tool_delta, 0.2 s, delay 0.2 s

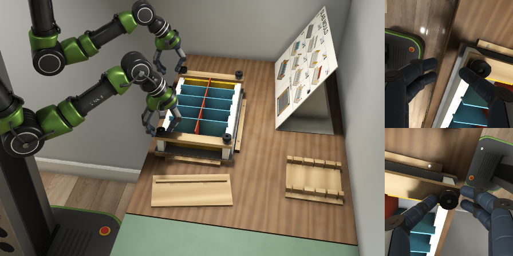R -99 874 1032, -7 100 0, -98 -7 -16, 33, tips 0 -25 146, 12 25 147, -12 24 147. L -82 873 1373, 5 100 0, 100 -5 2, 31, tips 0 23 145, 12 -24 146, -12 -25 146. Base. Camera 1833, 0 64 76, 100 0 0

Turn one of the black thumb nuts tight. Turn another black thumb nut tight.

R498499500500500500501t500500500i500500500m500500500 L521533503500500499501t500501500i500500500m500501500 B500500501
